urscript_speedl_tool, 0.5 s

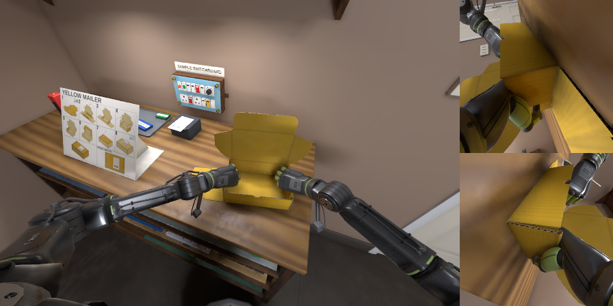R 225 557 431, 24 64 73, -96 5 27, 5, tips 12 43 123, 20 62 123, 4 63 124, -12 64 121, -27 64 109. L 0 550 466, 10 50 86, -99 -1 11, 0, tips 17 -37 105, 19 -51 108, 6 -45 62, -10 -43 56, -22 -42 51. Base. Head 12 43. Camera 587, 0 69 73, 100 0 0

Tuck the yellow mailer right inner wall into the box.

speedl(in_tool([0.012, 0.001, 0.008, 0.00, -0.14, 0.02]), a=5) # right
rq_move(255) # right
set_thumb([0.000, 0.000, 0.000]) # right
set_index([0.000, 0.000, 0.000]) # right
set_middle([0.000, 0.000, 0.000]) # right
set_ring([0.000, -0.002, 0.000]) # right
set_little([0.000, 0.000, 0.000]) # right
speedl(in_tool([0.000, 0.000, 0.000, 0.00, 0.00, 0.00]), a=5) # left
rq_move(255) # left
set_thumb([0.000, 0.000, 0.000]) # left
set_index([0.000, 0.000, 0.000]) # left
set_middle([0.000, 0.000, 0.000]) # left
set_ring([0.000, 0.000, 0.000]) # left
set_little([0.000, 0.000, 0.000]) # left
set_base([0.000, 0.000, 0.000])
set_head([0.00, 0.00])
